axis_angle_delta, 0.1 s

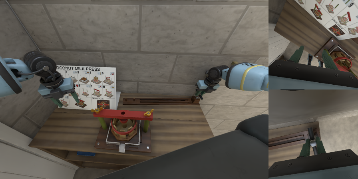R 485 -593 87, 14 -4 -99, -28 -96 0, 21. L 521 195 229, 0 0 -100, 8 -100 0, 64. Base. Head -16 45. Camera 146 -23 617, 68 -19 -71, -27 -96 0

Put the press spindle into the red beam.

right position: 0.0 0.0 1.9; gripper: 0.0
left position: 0.0 0.0 0.0
